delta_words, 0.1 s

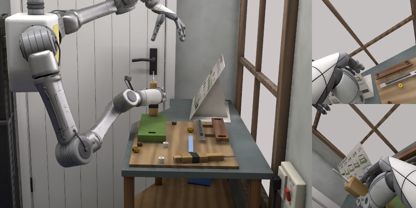R -2 448 1997, 2 13 99, 100 -2 -2, 24, tips 15 27 134, 27 67 136, 6 68 135, -11 74 131. L 53 207 1943, 0 100 0, -99 0 -15, 104, tips 9 10 133, 25 -112 135, 6 -113 135, -11 -113 131. Camera 609, 0 25 97, 100 -1 0

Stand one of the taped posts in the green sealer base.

R right 1 down 10 near 1 tipnear 1 close 15t505546478i494475489m500485494r501494498 L right 0 tipaway 0
